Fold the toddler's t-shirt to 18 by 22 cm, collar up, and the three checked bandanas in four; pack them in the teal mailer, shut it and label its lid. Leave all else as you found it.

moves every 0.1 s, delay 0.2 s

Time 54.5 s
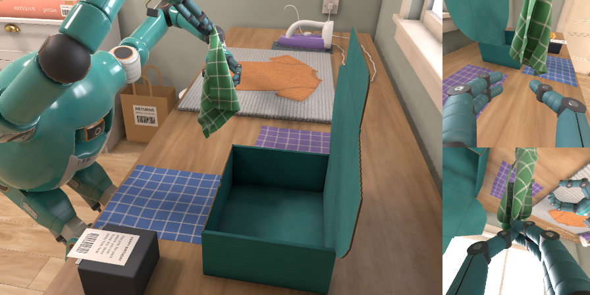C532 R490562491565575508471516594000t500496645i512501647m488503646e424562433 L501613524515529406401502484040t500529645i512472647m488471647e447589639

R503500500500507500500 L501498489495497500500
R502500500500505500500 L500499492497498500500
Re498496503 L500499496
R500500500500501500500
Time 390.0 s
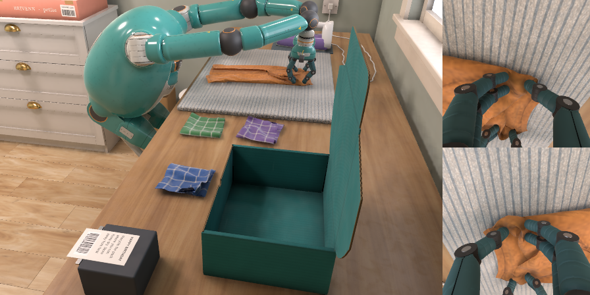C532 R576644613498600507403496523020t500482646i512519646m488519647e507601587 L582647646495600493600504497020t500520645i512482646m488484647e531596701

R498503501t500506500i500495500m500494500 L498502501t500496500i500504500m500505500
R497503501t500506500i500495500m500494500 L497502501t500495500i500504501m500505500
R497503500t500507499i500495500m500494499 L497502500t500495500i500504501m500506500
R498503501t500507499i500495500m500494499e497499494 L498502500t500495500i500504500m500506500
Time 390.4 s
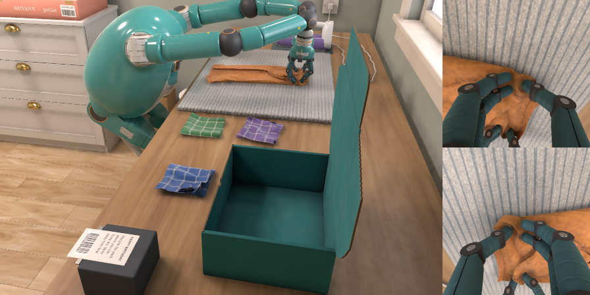C532 R574644613498600507403496523009t500487646i512514646m488513647e506601585 L581647646495600493600504497011t500516645i512486646m488489647e531595703

R498503501t500507499i500495500m500494499 L498502500t500495500i500505500m500506500
R498503500t500506499m500495500 L497503500t500494500i500505500m500506500
Ri500495500m500495500 Lt500498499i500505500m500507499
R499504500500500500500t500502499i500495500m500494500 Lt500499499i500505500
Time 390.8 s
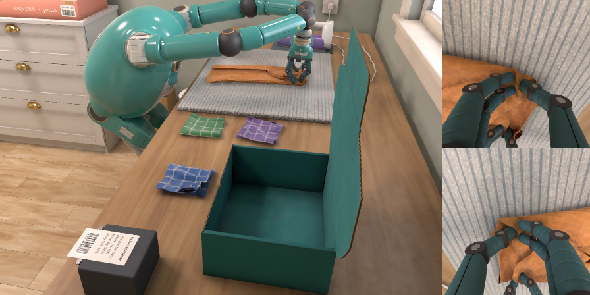C532 R573644614498600508403496523001t500492647i512510647m488509647e506601583 L580647646495600493600504497004t500513647i512490647m488494648e531595704

Ri500495500m500493499 L500503501i500506500
Ri500494500m500493499 Li500506500
Ri500494500m500497499 Li500507499
Rt500509496i500495497m500493497 Lt500486494i500510495m500511495
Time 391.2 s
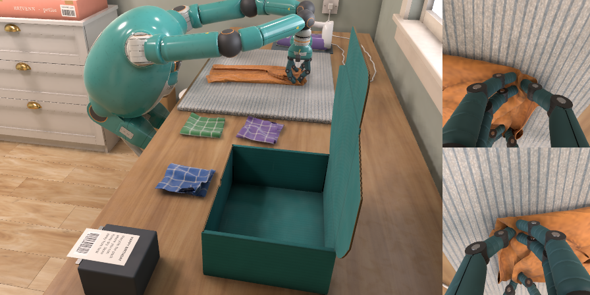C532 R573644614498600508403497523000t500489647i512506648m488506648e506601582 L580646646495600493600505497003t500515647i512494648m488497648e531595705

Rt500521489i500486492m500484492 Lt500475487i500518490m500519490
Rt500531481i500478487m500476487 Lt500467480i500524485m500526484
Rt500533478i500475486m500474485
hold
Rt500532479
R501501499 L501500500i500523487
R501497499 L501496500
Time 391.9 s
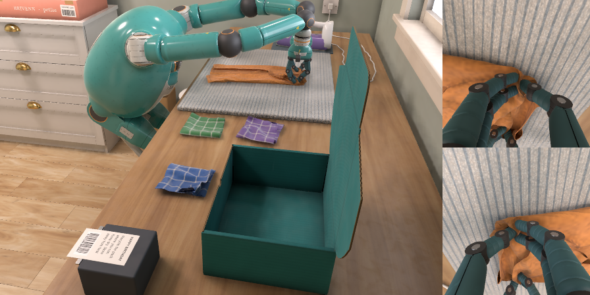C532 R573644614498600508403496523000t500492646i512505646m488504647e506601582 L580647646495600493600505497000t500513645i512496646m488498647e531595705

R499491500 L500490500
R497485500 L498484500
R496481501498499498500 L495480500501500497500
R495480501496497496500 L493479500503501495500
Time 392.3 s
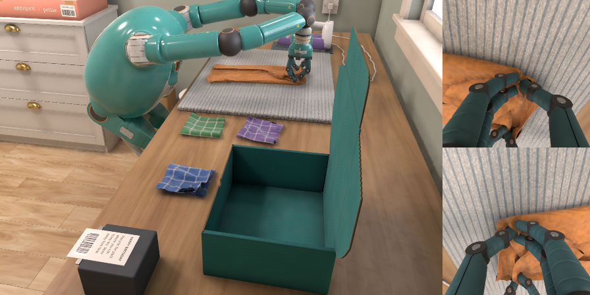C532 R573640614498600507403496523000t500493646i512505646m488503646e506599583 L580643646495600493600505497000t500513645i512496646m488498647e531593704

R493481501496496496500 L492481501504502495500
R492483501496496497500 L491483501503502495500
R493486501497497497500 L492487502503501496500
R495490501498498498500 L494491502502501497500
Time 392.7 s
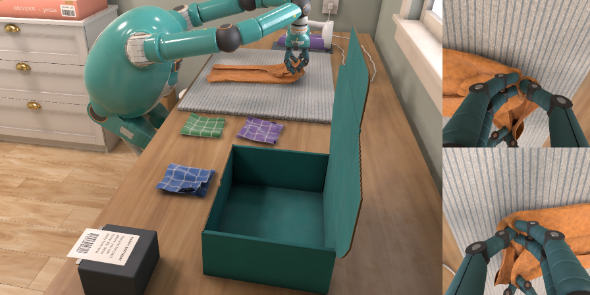C532 R570632614503600502402503518000t500493646i512505646m488503646e504595580 L576635647503600498600497495000t500513645i512496646m488498647e530587707

R498495500 L497496500
hold
R500500500
hold
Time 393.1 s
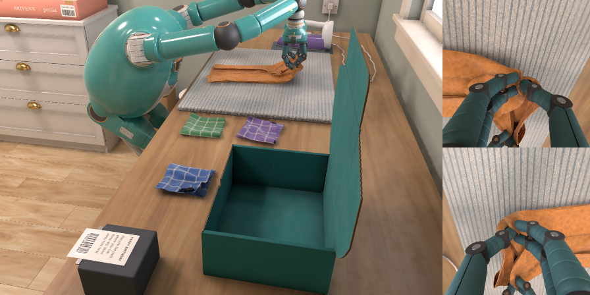C532 R569630614505600500401505516000t500493646i512505646m488503646e503593579 L575632647505600499600495494000t500513645i512496646m488498647e529585708

hold
R497497500500500499500 L497496500500500499500
R494492500499499498500 L493492501500501498500
R490487501499498498500e494489491 L489487501500502498500
R487484502500498498500e493488489 L486484501500502498500
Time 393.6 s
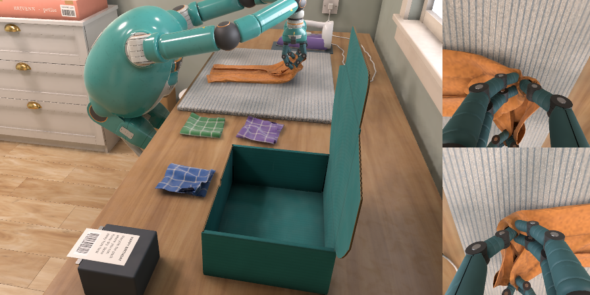C532 R568629614506600500401506516000t500493646i512505646m488503646e503592577 L574631647506600499600494494000t500513645i512496646m488498647e529584710

R484482502500498497500e492490486 L483482502500502497500
R483483502499497497500e492494486 L481482502500502496500
R481484502499498496500e493494486 L479484502500502496500
R481486502500499496500e491495484 L479486502500502496500
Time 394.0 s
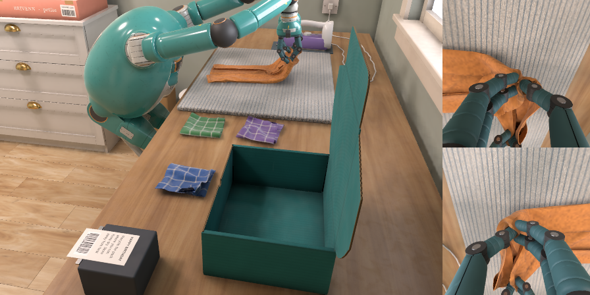C532 R562622615510599499401510513000t500493646i512505646m488503646e499588571 L568624648510599499599490491000t500513645i512496646m488498647e527580715

R480487502500500496500e491495485 L478488503500501496500
R479488503500500496500e490492486 L477488503500500496500
R479490503500500496500e489489487 L477490503500500496500
R481492502500500497500e488486489 L478492503500500496500
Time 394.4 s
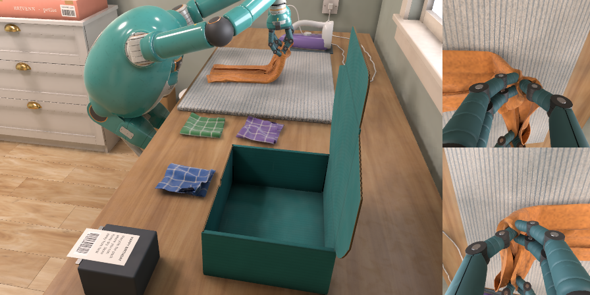C532 R553616616517599498402517511000t500493646i512505646m488503646e495585565 L558618649517599498598483489000t500513645i512496646m488498647e525575720

R485494501500500498500 L483494503e494491508
R490496501500500498500 L488496502500500499500
R495498501 L494498501500500499500
L498500500
